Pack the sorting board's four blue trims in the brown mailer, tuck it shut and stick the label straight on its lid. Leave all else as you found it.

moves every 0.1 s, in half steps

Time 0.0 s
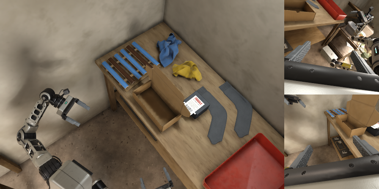C562 R519823314472532590590477537110e533872237 L430824386585535461472467410110e347853367

hold
R500496500 L500498500
R500488500e500488500 L500490500e500488500
R500478500e498478499 L500478500e500476500
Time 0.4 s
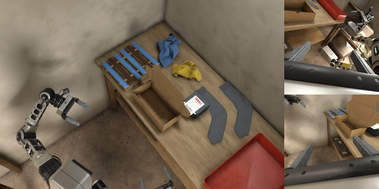C562 R519821314472532590590477537110e533871237 L430822386585535461472467410110e347852367

R500468500e498468499 L500466500e500466500
R500460500e502460501 L500458500e500460500
R500450500e505450503 L500450500e501452503
R500448500e505448503 L500448500e501450503
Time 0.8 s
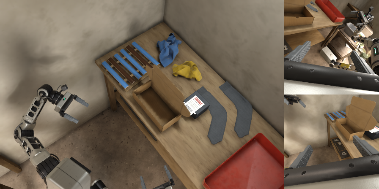C562 R519811314472532590590477537110e533862238 L430813386585535461472467410110e347843368

R500454500e502454501 L500452500e500454500
R500458500e500458500 L500458500e500458500
R500458500e500458500 L500458500e500460500
R500456500e500458500 L500458500e500458500
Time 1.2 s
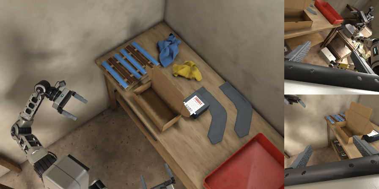C562 R519802314472532590590477537110e534852238 L430803386585535461472467410110e347833368

R500456500e500456500 L500456500e500456500
R500456500e500456500 L500456500e500456500
R500460500e498460499 L500460500e500460500
R500460500e498460499 L500460500e500460500
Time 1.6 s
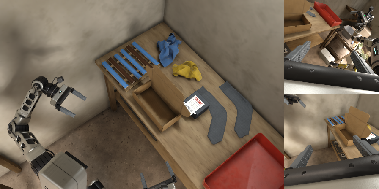C562 R519793314472532590590477537110e534843238 L430794386585535461472467410110e347824368

R500458500e498460499 L500458500e500458500
R500456500e500456500 L500456500e500456500
R500458500e500458500 L500458500e500458500
R500460500e500458500 L500460500e500458500
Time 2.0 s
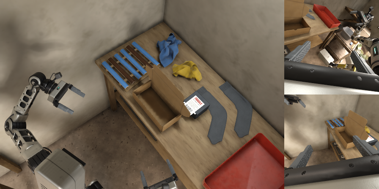C562 R519783314472532590590477537110e534834238 L430785386585535461472467410110e347815368

R500460500e498460499 L500460500e500460500
R500458500e498458499 L500458500e500458500
R500460500e498460499 L500460500e499458497
R500466500e495464497 L500466500e499464497
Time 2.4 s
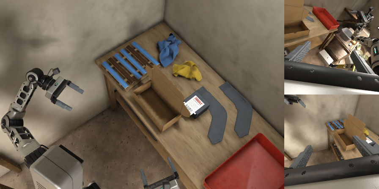C562 R519776314472532590590477537110e533825238 L430777386585535461472467410110e347806368

R500476500e493474496 L500476500e500472496
R500486500e496486498 L500486500
hold
hold
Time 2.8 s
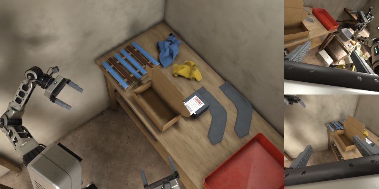C562 R519772314472532590590477537110e533822237 L430774386585535461472467410110e347802367

hold
hold
hold
R507526508488510505500 L489528462504518489500
R516554516476520510500 L477556426508536477500
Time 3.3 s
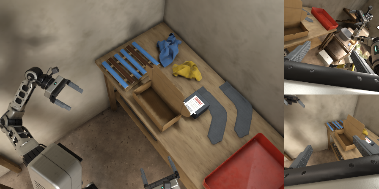C562 R519774315474535590591479535110e533821237 L429776383584533458467469411110e347805366

R518566517470524513500 L471570411510544474500
R517566514471526511500 L470574413513544473500
R518564512473526512500 L477582421518542471500e517572439
R518562510474528511500 L487590436525538470500e499544443
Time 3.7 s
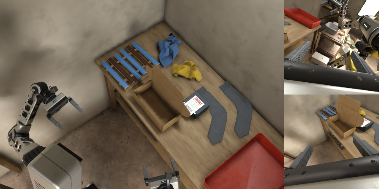C562 R523788318486551585598493520110e533821233 L424792365573522436437488424110e352824354

R516562504474528511500 L508594464537528474500e486512463
R515560501475530509500e496504503 L532594492546516479500e484494487
R513558500476530510500 L554582527551504489500e491482516
R513556498477532508500 L565566556553492499500e507480538
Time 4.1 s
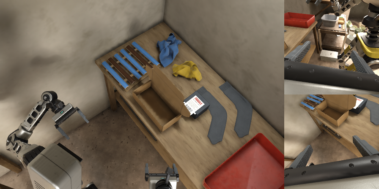C562 R526801319499566575600503499110e532822233 L430811363568533434427520434110e349824350

R512556495478532506500 L567548578553482508500e513474551
R511554492478532506500e506494494 L563534589551478514500
R508550489480534507500e511484488 L553522599549476520500
R509546484481534506500e514478487 L543514605546476525500
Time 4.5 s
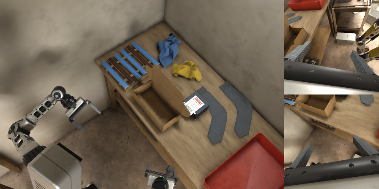C562 R529813317513577562596505473110e533821232 L442820381570559460433537436110e352817362

R506546481482534504500e516474488 L531506606544474528500
R507544479483536502500e519470490 L518498605543476530500e516424559
R506540476483536502500e522468494 L507490604541476534500e526436553
R504536477483534502500e519470499 L497484597536478534500e534450546
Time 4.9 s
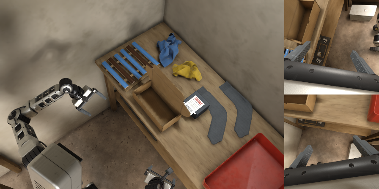C562 R530822313526585547586502449110e537815230 L447821402557582492433541437110e356802375

R501522485490520501500e511482501 L496486562522484521500e524472527
Re503494499 L498492524
R498500499500500500500
hold
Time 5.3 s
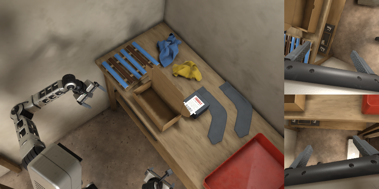C562 R530825311530586541581500441110e538813230 L446819410549587504434540437110e359799378

hold
L500500500 B501500506
B502500517
R500500500 B503500530
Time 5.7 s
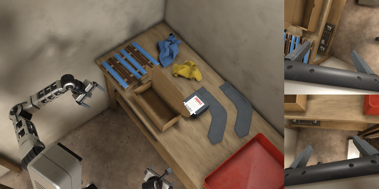C562 R530825312529586541581500442110e539813233 L444819410549587505435540436110e357799377

R499500502 L497500501 B505500541
B506500551
B507501560
B508501568
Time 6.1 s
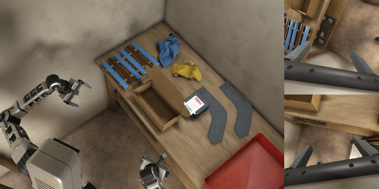C562 R524825330522586545589500455110e544813252 L424819414548587512445541427110e343798368

R499500502 L497500501 B509501573
B509500577
B509500578
B509500578
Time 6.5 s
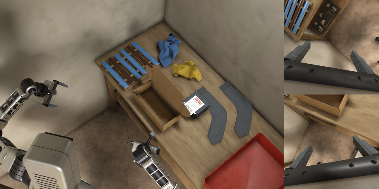C562 R510825354512587549597500477110e548813282 L393819412544587523463541416110e326798349

B509501576
B509501572
B508501565
B507500557
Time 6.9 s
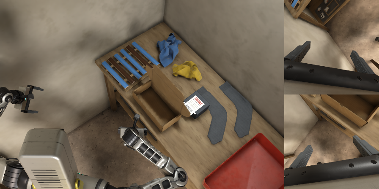C562 R492825373501587550600500498110e544813311 L366819405538587532482541410110e313798329

B505500547
R501500498 L503500499 B504500536
B503500525
L502500501 B502500513
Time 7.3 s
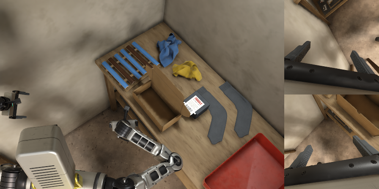C562 R481825381495586550600500509110e540813325 L352819399534587536493541409110e308798317

R503500499 L504500502 B505500504
L502500501 B517500499
B533500499
B546500500
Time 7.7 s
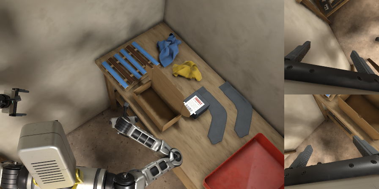C562 R481825387495586550600500510110e541813332 L352819405534587536493541409110e309798324

B553500500
B554500500
B548500500
B536500500
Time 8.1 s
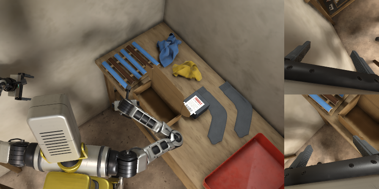C562 R483825408495587550600500510110e543813355 L354819425534587536493540409110e310798346

B519500500
B506500497
B501500490
B504500479
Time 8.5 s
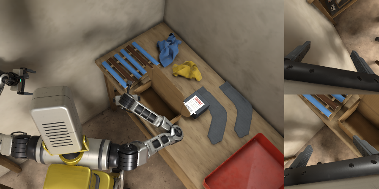C562 R485825415496586550600500509110e543813359 L356819434534587536492541409110e311798353

B508500468
R502502501 L503500504 B512500457
R503500499 B516499448
L502500501 B518499440
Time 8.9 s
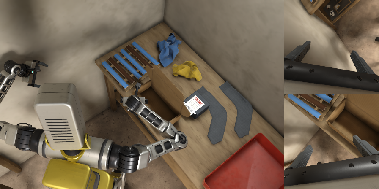C562 R495825413501586550600500499110e549813350 L369819445538587532483541410110e318799372

B520499433
R500500500500502500500 B521499427
R501500498 L502500501 B522498423
B522498421
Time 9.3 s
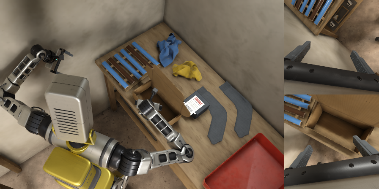C562 R516825407511586549597500478110e556813333 L398819464543587524465540415110e335799404

B522498420
B522499421
B522499423
B520499428
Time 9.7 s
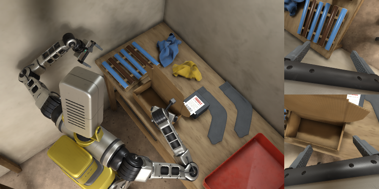C562 R537825394522586545589500455110e559813313 L437819477548587513446540426110e360799434

B519498433
B517499440
B514499449
R499500502 L497500501 B511500459
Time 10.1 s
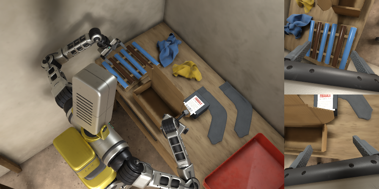C562 R553825379531586539578500438110e558813298 L473819481549587502432540439110e385799453

B509500468
R499500502 B506500479
L497500501 B503500490
R499498502500498500500
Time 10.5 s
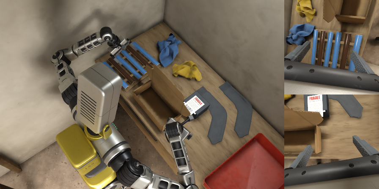C562 R558825373534586537574500432110e557813292 L484819481549587499428540444110e394799458

hold
R500500500
hold
hold
hold
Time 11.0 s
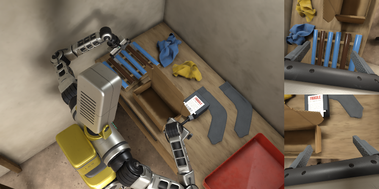C562 R558825374534586537574500433110e557813292 L484819481549587499428540444110e394798458

L475524496496500503460
L449548488493498505460e451504473
L437558486491498504460e450524461
L437560486490498506465e459542457
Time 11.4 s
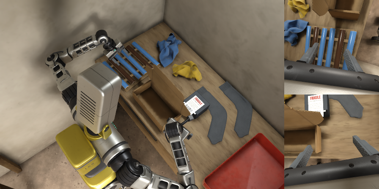C562 R558825374534586537574500433110e557813292 L475827479548588496428537441066e386800453

L436562488490498506500
L435562485490498506500
L435562485490498506500
L439558487490498506500
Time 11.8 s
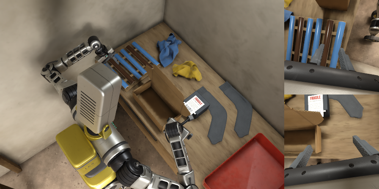C562 R558825374534586537574500433110e557813292 L462840476545589490427529438040e380810442

L459538491493498505500
hold
L500502500
hold
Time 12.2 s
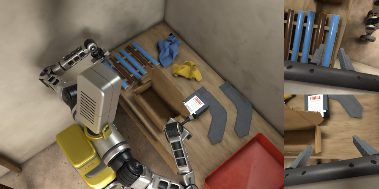C562 R558825374534586537574500433110e557813292 L456845475543589488427526436040e377813439

L502504501
L507534508
L511570517
L515588519
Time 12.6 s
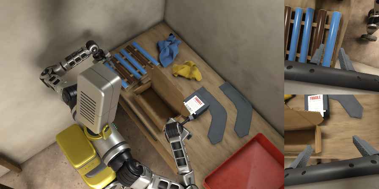C562 R558825374534586537574500433110e557813292 L458852477543590487427526436040e379814439

L515586518
L515566510
L511542504
L507518499
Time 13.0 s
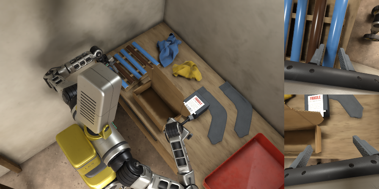C562 R558825374534586537574500433110e557813292 L461867479543590487427526436040e382817439

L503506499
hold
hold
L500498500500500500460
hold
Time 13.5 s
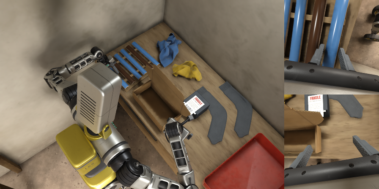C562 R558825374534586537574500433110e557813292 L461867479543590487427526436040e382818439

hold
hold
L500498500
L493476496e493496496
L487448491e484486496
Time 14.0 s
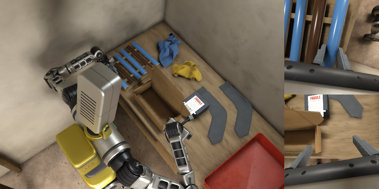C562 R558825374534586537574500433110e557813292 L461865479543590488427526436032e382817439

L484424487e479478500
L490414485
L515424472
L543446455498502499500
